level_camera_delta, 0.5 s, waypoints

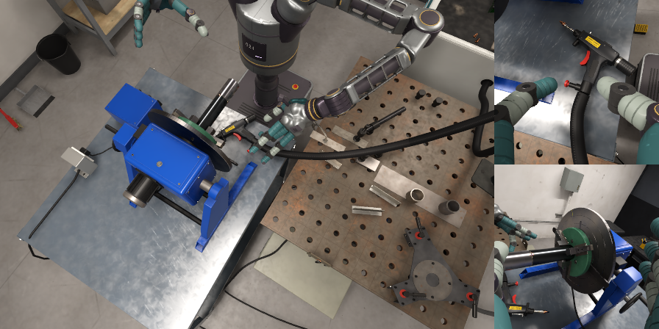R -301 854 791, 35 7 -94, -87 -36 -35, 202, tips 0 -119 232, 37 116 235, 0 116 235, -37 116 235. L 40 1188 576, -71 70 8, 28 17 94, 59, tips 0 46 232, 37 -162 208, 0 -41 234, -37 -162 208. Camera 2332, -3 95 32, 100 4 0

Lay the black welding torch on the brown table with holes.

R500500500500500500500 L442589516500537474501t500499500i500498498m500499500r500498498
